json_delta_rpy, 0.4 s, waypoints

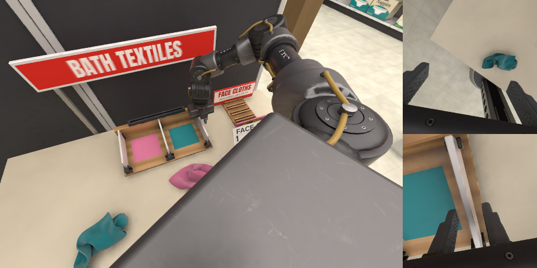R 474 -420 80, 0 -1 -100, -41 -91 1, 34. L 496 394 526, 0 0 -100, 0 -100 0, 110. Base. Head -45 55. Camera 102 -51 729, 41 -41 -82, -71 -71 0

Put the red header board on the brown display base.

{"right": {"position": {"x": 4.5, "y": -22.6, "z": 70.4}, "rotation": {"roll": 0.0, "pitch": -0.2, "yaw": -11.5}}, "left": {"position": {"x": -0.5, "y": 0.2, "z": 0.1}}, "head": {"pan": 0.1, "tilt": 0.0}}
